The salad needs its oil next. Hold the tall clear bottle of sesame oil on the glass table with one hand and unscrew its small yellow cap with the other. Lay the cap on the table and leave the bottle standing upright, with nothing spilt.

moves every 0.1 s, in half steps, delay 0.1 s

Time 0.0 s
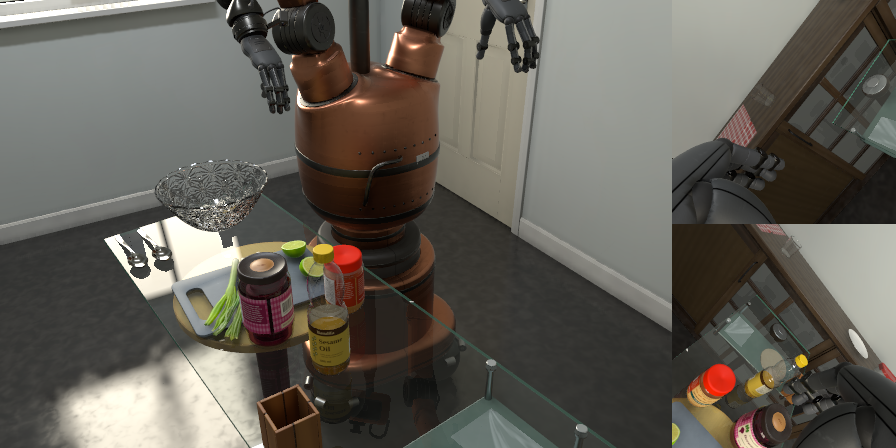C529 R466584518500600500546500411081t513490603i518589604m503590605r489590602e459491598 L562564494499600499454500589081t513510603i518411604m503411605r489410602e546507593

hold
R500498498
R497494486496502500500
R493486465490506497500
R486478443484510497500
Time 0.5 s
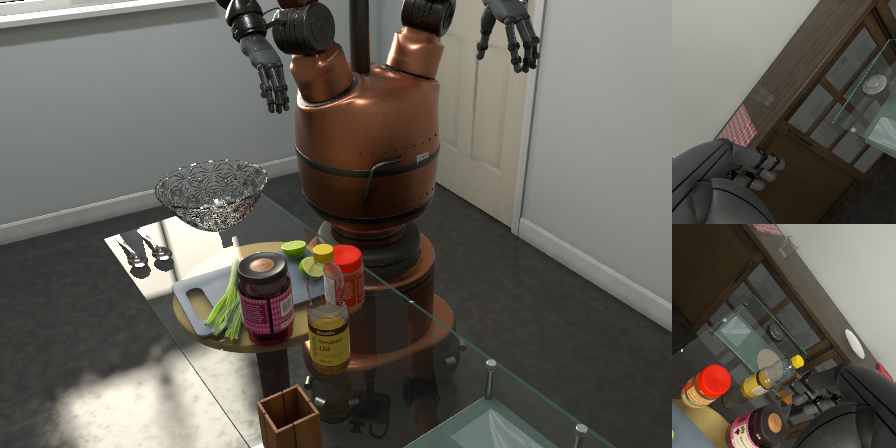C529 R466584515501600498545498411081t513490603i518589604m503590605r489590602e459491598 L562564494499600499454500589081t513510603i518411604m503411605r489410602e546508593

R480470422478514496500
R473464406476520494500
R466462393474524494500
R458462385474530496500
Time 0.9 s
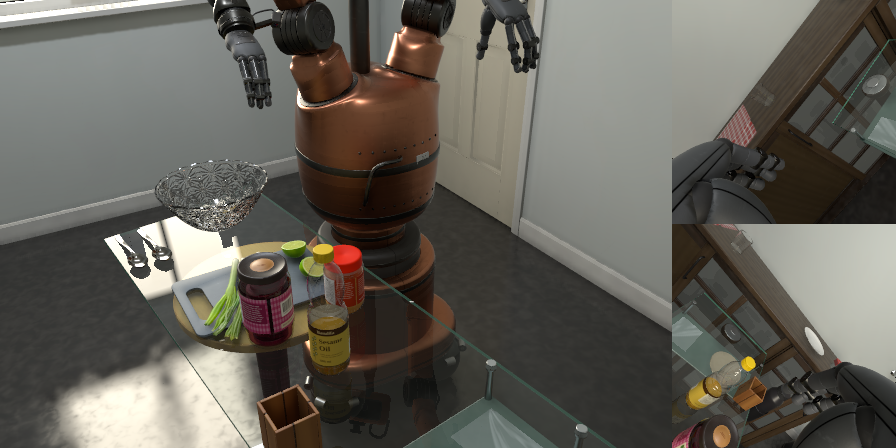C529 R461577496503598482533482407081t513490603i518589604m503590605r489590602e454493592 L562564494499600499454500589081t513510603i518411604m503411605r489410602e546508593

R453464380478534496500
R451470382482536497500e481528432
R456480386488538499500e491532425
R468490391496538500500e504534420
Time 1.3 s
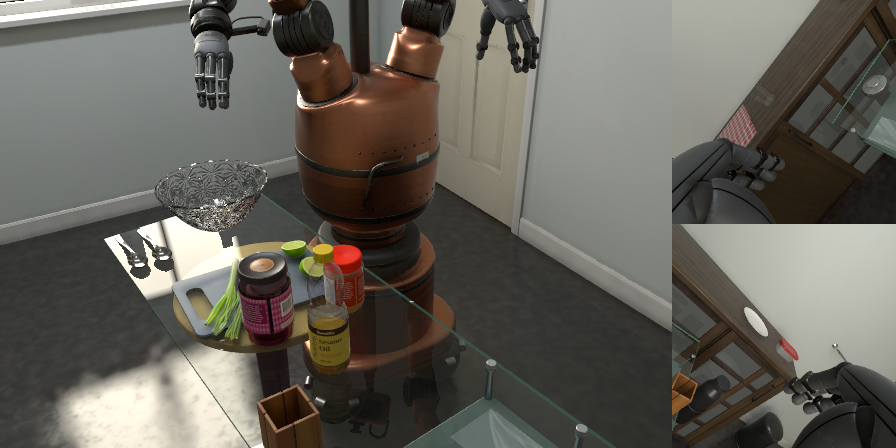C529 R451571470499595467508468406081t513490603i518589604m503590605r489590602e448499579 L562564494500600499454500589081t513510603i518411604m503411605r489410602e546508593

R477500402502536500500e514536419
R498508414506532498500e528538420
R517514427510528499500e540538423
R541518439514522497500e549538427
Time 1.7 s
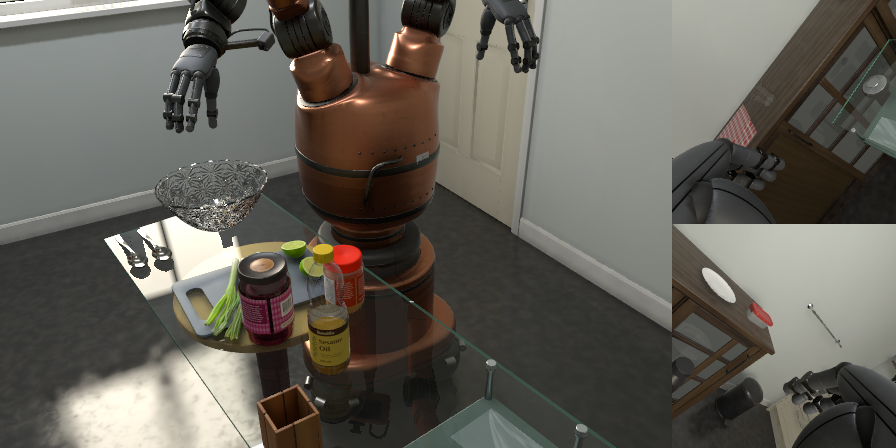C529 R448572450493596472483471406081t513490603i518589604m503590605r489590602e451507561 L562564494500600499454500589081t513510603i518411604m503411605r489410602e546507593

R562520450518516495500e559538436
R579518462518510495500e562536444
R590514471516504495500e564532455
R596510481516498495500e563530465 L500498502
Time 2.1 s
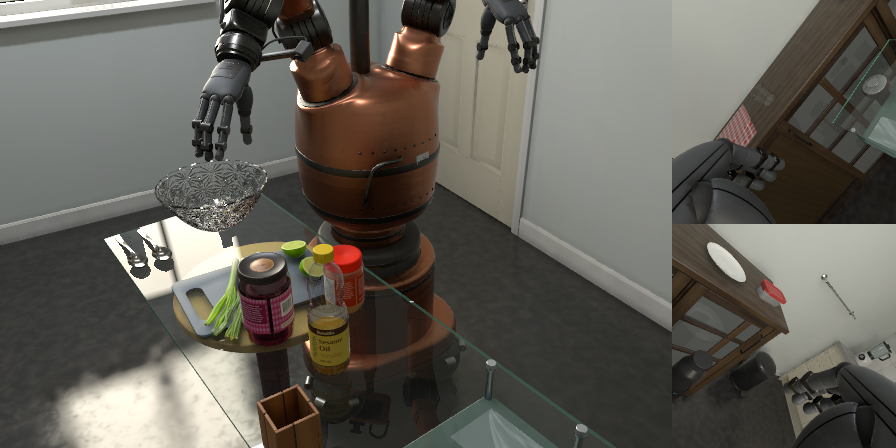C529 R463577441494599487472486405081t513490603i518589604m503590605r489590602e462515547 L562564494499600499454500589081t513510603i518411604m503411605r489410602e546508593

R595508489515496493500e558526474
R587504494510494495500e549522482
R572500497508494495500e539516487
R556500500506494496500e531512490
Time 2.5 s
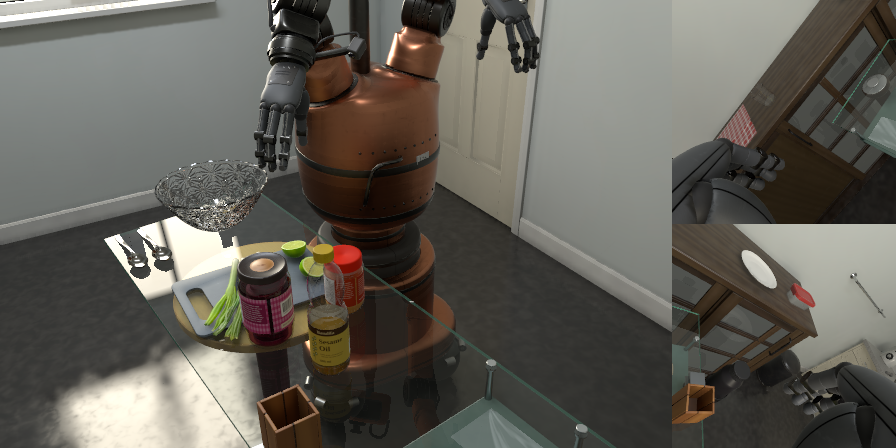C529 R483579439498600497475497403081t513490603i518589604m503590605r489590602e475521541 L562564494499600500454500589081t513510603i518411604m503411605r489410602e546508593

R534500502504496498500e518508495
Re508504499
hold
R500498500
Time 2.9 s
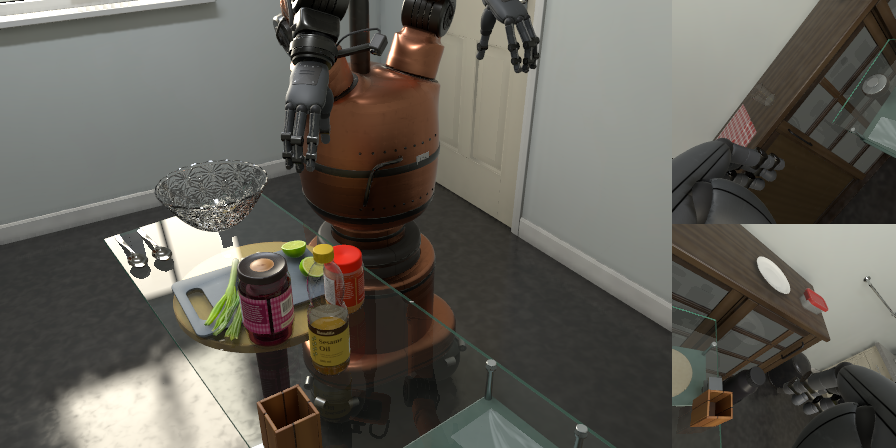C529 R489579439500600500477500403081t513490603i518589604m503590605r489590602e480523539 L562564494499600500454500589081t513510603i518411604m503411605r489410602e546508593

hold
hold
R498504502 L500504500
R498516502e498516500 L500516500e500516500
R500532500e498534500 L500532502e500534500
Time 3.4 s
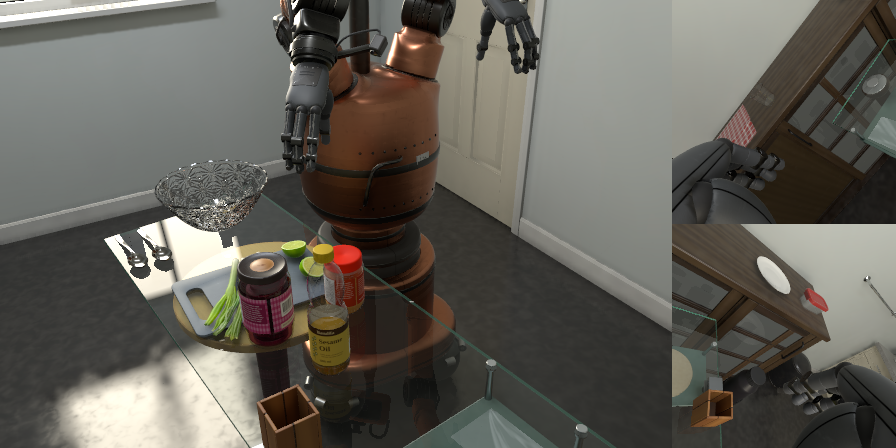C529 R489580439500600500477500403081t513490603i518589604m503590605r489590602e480523539 L562565494499600499454500589081t513510603i518411604m503411605r489410602e546508593

R500544500e500544500 L500544502e500542500
R500550500e500542500 L500550500e500542500
R500546502e500542500 L500546500e500542498
R500542500e500542500 L500542500e500542500
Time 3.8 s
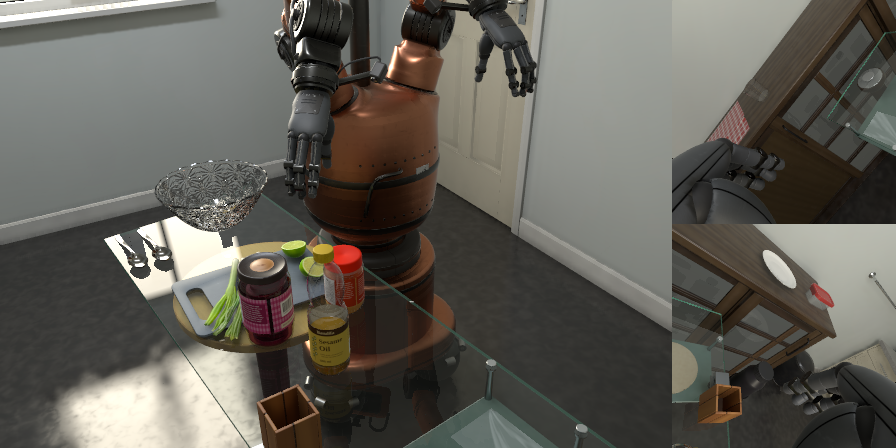C529 R489590439500600500477500403081t513490603i518589604m503590605r489590602e480531539 L562575494500600500454500589081t513510603i518411604m503411605r489410602e546516593

R500538500e500540500 L500540502e500540500
R500536500e500540500 L500538502e500540500
R500538502e500540500 L500538500e500540500
R500540502e500540500 L500538500e500540500
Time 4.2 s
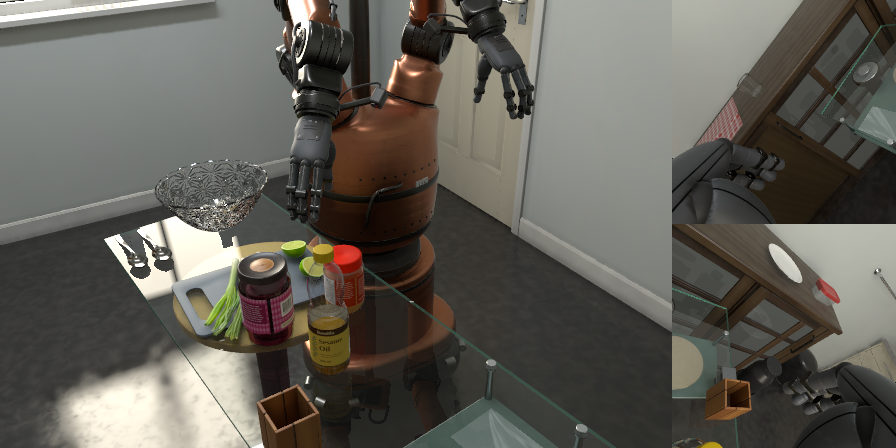C529 R489599439500600500477500403081t513490603i518589604m503590605r489590602e480540539 L562584494499600500454500589081t513510603i518411604m503411605r489410602e546525593

R500538500e500540500 L500538500e500540500
R500530500e500540500 L500532500e500540502
R500516500e500530502 L500516502e500530502
Le500512502
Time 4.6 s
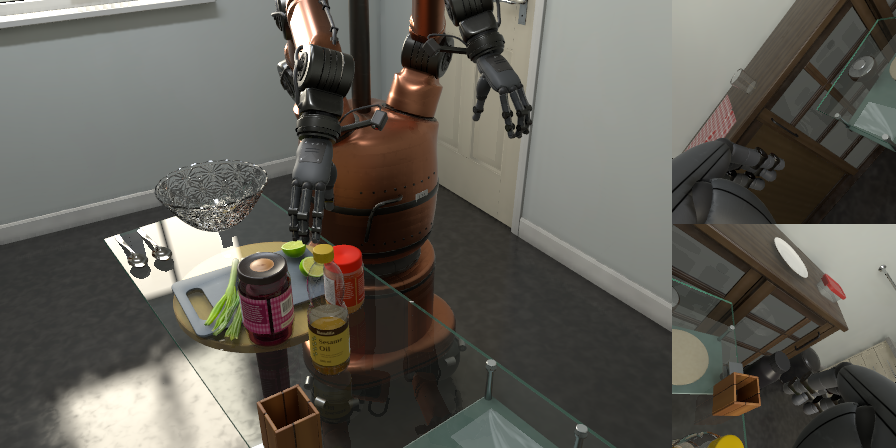C529 R489607439500600500477500403081t513490603i518589604m503590605r489590602e480549539 L562592494499600500454500589081t513510603i518411604m503411605r489410602e546534593

hold
L500500500
hold
hold
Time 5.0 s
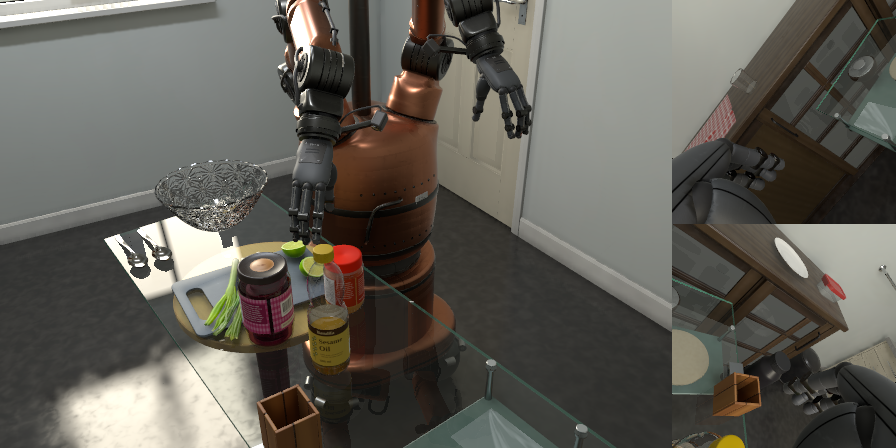C529 R489607439500600500477500403081t513490603i518589604m503590605r489590602e480551539 L562592494499600499454500589081t513510603i518411604m503411605r489410602e546535593

R500506504t500511501i500489501m500488500r500488500 L496508498497502510500
R500512506i500488501 L490518495492504522500
R500514504t500512501i500487501m500488500r500489500 L489526491490506531500
R500514504t500511500i500489500m500488500r500489500 L485532489489506539500
